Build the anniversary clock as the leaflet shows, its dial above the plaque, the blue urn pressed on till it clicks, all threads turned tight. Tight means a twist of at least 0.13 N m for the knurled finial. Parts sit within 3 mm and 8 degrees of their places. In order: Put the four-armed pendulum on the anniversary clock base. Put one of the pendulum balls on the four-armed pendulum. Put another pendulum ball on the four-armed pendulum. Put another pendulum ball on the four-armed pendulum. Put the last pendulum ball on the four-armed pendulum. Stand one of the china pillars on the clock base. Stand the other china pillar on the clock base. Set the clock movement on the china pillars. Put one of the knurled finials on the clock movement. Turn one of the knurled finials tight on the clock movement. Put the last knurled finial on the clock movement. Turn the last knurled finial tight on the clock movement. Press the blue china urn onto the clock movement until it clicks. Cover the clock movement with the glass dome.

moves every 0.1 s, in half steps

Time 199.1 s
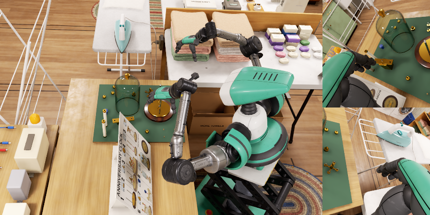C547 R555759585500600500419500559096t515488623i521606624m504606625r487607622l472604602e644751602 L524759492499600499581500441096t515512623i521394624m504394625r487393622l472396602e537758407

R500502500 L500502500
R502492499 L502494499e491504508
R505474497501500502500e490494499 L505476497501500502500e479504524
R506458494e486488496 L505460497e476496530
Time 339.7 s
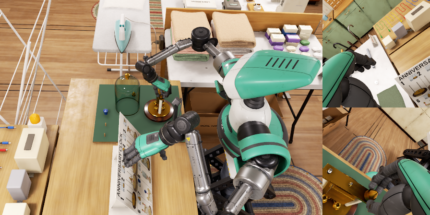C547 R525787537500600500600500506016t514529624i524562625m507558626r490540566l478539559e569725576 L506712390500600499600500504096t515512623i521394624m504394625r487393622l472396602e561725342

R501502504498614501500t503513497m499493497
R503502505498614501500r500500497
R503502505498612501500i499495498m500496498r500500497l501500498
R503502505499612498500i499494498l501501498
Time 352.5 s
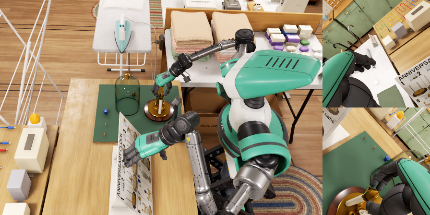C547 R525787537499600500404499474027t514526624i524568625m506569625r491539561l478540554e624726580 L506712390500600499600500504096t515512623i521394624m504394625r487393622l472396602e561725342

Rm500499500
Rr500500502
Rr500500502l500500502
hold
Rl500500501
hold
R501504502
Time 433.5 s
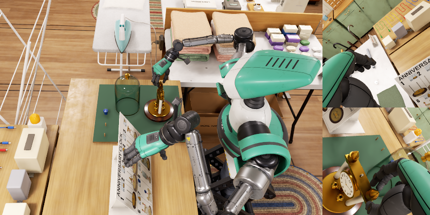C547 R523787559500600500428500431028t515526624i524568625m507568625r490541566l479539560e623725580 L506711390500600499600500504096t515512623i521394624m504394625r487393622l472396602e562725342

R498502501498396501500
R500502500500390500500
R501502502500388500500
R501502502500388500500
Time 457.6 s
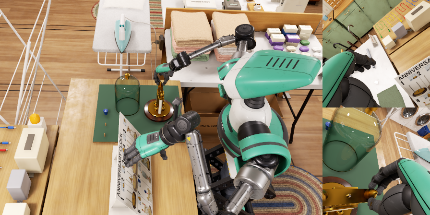C547 R523787559500600499417501555011t513533624i524561625m506558624r490542556l478542551e621721581 L506711390500600499600500504096t515512623i521394624m504394625r487393622l472396602e562724342

R497504500500606500500
R496504501500608500500
R496504501500608500500
R497504502500606500500
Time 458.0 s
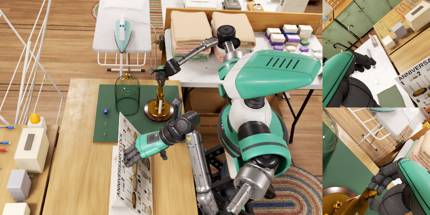C547 R523787559500600499481501598012t513533624i524561625m505558625r490543556l478542551e598726583 L506711390500600499600500504096t515512623i521394624m504394625r487393622l472396602e562724342

R497504502502590499500t504511497i499494498m500498499
R498504501502550499500t501502500i500499500m500499500
Rt500499500i500501500m500501500
R500504503t500498500i500502500m500501500
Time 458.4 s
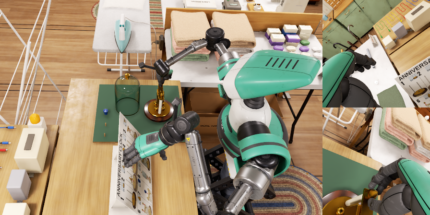C547 R523787559500600499522500598013t512532624i525561626m505559625r490543556l478542551e587729582 L506712390500600499600500504096t515512623i521394624m504394625r487393622l472396602e562724342

Rt501498500i500502500m500502500
Rt501497500i500503500m500503500
Rt502494500i500506500m500508500r500498502l500499502
Ri499504500m501509500r500499504l500499503
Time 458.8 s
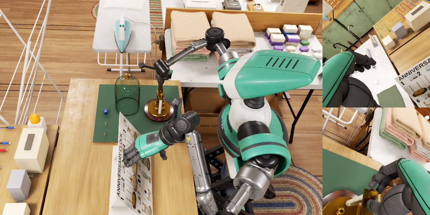C547 R523788559500600500522500598021t513528624i525565625m505563625r490543556l478542551e587729582 L506712390500600499600500504096t515512623i521394624m504394625r487393622l472396602e562724342

Rt501497500r500498507l501498506
Rm501502500l500499504
Rr500499503
Rr500500502l500500502
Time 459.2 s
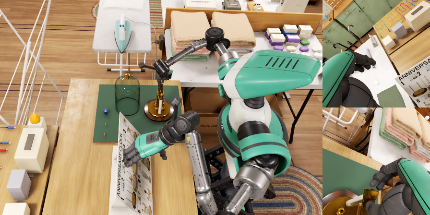C547 R523788559500600500522500598028t514525624i524567625m506569625r490541562l478540556e587729582 L506712390500600499600500504096t515512623i521394624m504394625r487393622l472396602e562724342

Rt501500500r500500502
hold
Rr500500502l501500501
Rl501500501
R501504502
R501506502500484500500r500499501
R501506502500444500500l500499501
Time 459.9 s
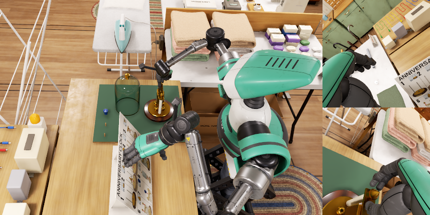C547 R522788559500600500512500599028t515525624i524567625m506568625r490540566l479540559e588728582 L506712390500600499600500504096t515512623i521394624m504394625r487393622l472396602e562724342

R502504503498408501500t500504500i500495500m500496500
R505502504498394501500t500505500e606478508
R504498502501408502500i500495500m500496500
R501500502501450502500t500504500i500495500m500496500
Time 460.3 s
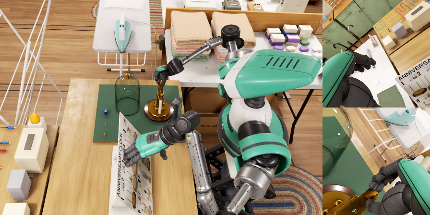C547 R523788559500600500447500585019t515530624i524562626m506564625r490540566l478539559e607724583 L506711390500600499600500504096t515512623i521394624m504394625r487393622l472396602e562724342

R501504502501484502500t500504500i500495500m500496500
Rt500499500i500499500m500496501
Rt500501499i500498499m500501500
R502502503t501507498i499496499m500498499r500500499
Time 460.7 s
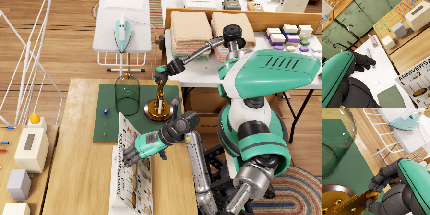C547 R523788559500600500445500583017t515530624i524560625m506562625r490540566l478539559e609724583 L506712390500600499600500504096t515512623i521394624m504394625r487393622l472396602e562724341

R502502503498512501500t501514497i499493498m500496498r500500497l501500497
R501502502498540501500t501511497i499494498
R501502502500562500500t501511497r500500497l501501497
R500502503499570498500t502511497i499494498m499495498r500500497l501501497
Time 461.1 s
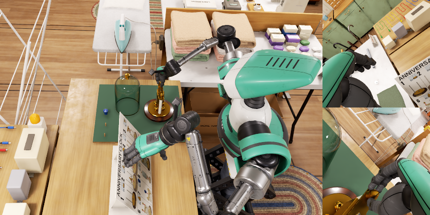C547 R523788559499600500475500597014t514532624i524559625m507562625r490540563l479539556e601725583 L506712390500600499600500504096t515512623i521394624m504394625r487393622l472396602e562724341

R500502503499570498500t502512497i498493498
R501502502500570500500t503514496m499494497r500500497l500500498
R503502500500560500500t504515495i498492497m500493497r500501497l500500498
R501502502500534500500t504516495i498491497l500500498
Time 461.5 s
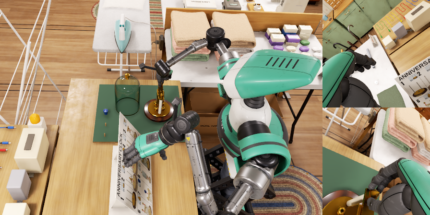C547 R523788559499600500518501598013t514533624i524560626m506561625r490540560l479540554e588728582 L506712390500600499600500504096t515512623i521394624m504394625r487393622l472396602e562724342

Rt503515495r500501497l500501498
Rl500501498
hold
Rt502509497i499494498m500496498
Rt500502500i500499500m500499500r500500501l500500501
Rt500499500i500501500m500501500l500499501
Rt500499500i500502500m500502500
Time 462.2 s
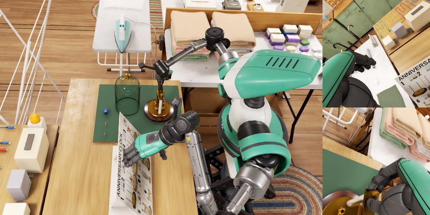C547 R523788559499600500522500598016t514531624i524561626m506563625r490541558l478540552e587728582 L506712390500600499600500504096t515512623i521394624m504394625r487393622l472396602e562724342

Rt500498500i500502500m500502500
Rt500498500i500503500m500503500
Rt501495500i500507500m500505500r500500502l501500502
Rt501496500m500505500r500499504l501498503
Ri500504500m500502500l501499505
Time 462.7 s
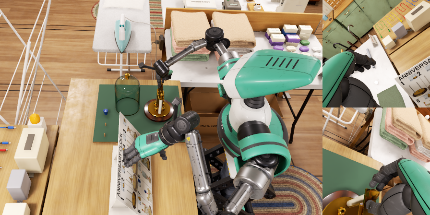C547 R522788559499600500522500598026t515527624i524567626m506568625r490540560l479539554e587728582 L506712390500600499600500504096t515512623i521394624m504394625r487393622l472396602e562724341

Rr500498503
Rr500500502l500501503
Rr500500502l500500502
R502502503500484500500
